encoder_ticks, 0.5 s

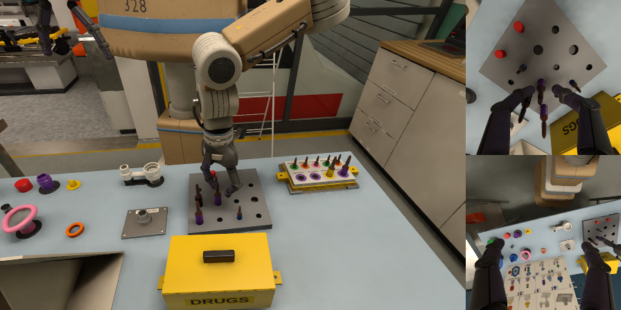R joints 130 17 -99 123 -71 33 108, 282 -131 347, 0 0 -100, 0 100 0, 126, tips 0 -74 146, 0 74 147. L joints 85 22 -112 88 -66 -4 36, 392 210 75, -1 0 -100, 49 87 0, 28, tips 0 22 146, 0 -22 147. Torso joints 637. Base. Camera 787 295 505, -77 -11 -63, -15 99 1
3527,2244,925,3447,1239,2429,3282,126,0,-74,146,0,74,147,3014,2301,775,3044,1296,2005,2459,28,0,22,146,0,-22,147,637,0,0,2048

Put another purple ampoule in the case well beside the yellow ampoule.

3527,2245,926,3448,1240,2429,3282,126,0,-74,146,0,74,147,2988,2277,768,3000,1317,1996,2442,28,0,22,146,0,-22,147,637,0,0,2048
